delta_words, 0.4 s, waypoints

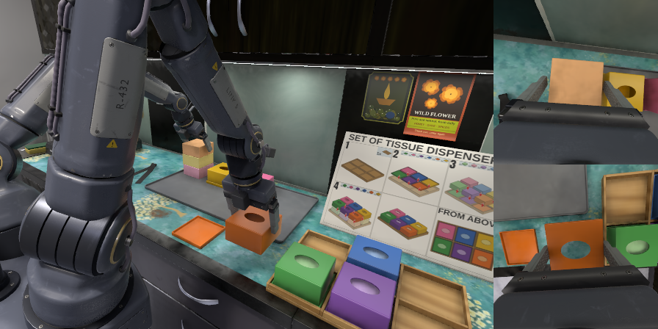R 29 353 549, 17 95 25, 84 0 -54, 100. L -190 333 1062, 26 86 44, 85 0 -52, 110. Base. Camera 462, 1 36 93, 100 -3 0

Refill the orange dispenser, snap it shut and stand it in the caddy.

R right 0 tipaway 0 close 14 L tipaway 0 close 25 B500500500
